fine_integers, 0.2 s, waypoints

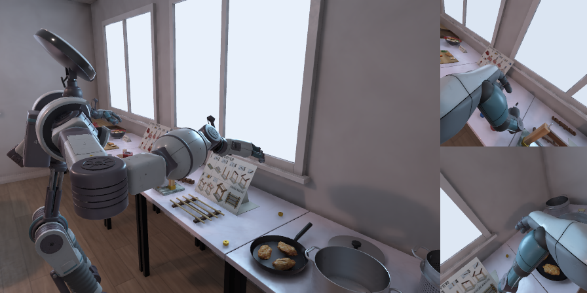R 616 -439 1238, 59 58 -56, 70 -71 0, 119, tips 22 -21 148, 30 137 149, 6 137 151. L 422 692 1211, 67 -47 -58, -58 -82 0, 28, tips 25 -25 133, 25 -92 135, 9 -55 93. Base. Camera -118 -1313 1577, 56 79 -26, 82 -57 3
61581,-43920,123823,-23173,-9469,-12259,11900,2169,-2114,14782,2999,13655,14925,591,13717,15068,42248,69153,121122,24502,-7749,12635,2791,2463,-2479,13302,2463,-9159,13537,880,-5461,9264,0,0,0

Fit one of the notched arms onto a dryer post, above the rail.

61613,-43890,123799,-23183,-9469,-12252,11844,2155,-2145,14785,2993,13728,14916,592,13717,15063,42271,69190,121087,24492,-7748,12638,2809,2469,-2539,13295,2450,-9190,13464,881,-5462,9276,-556,2551,-289
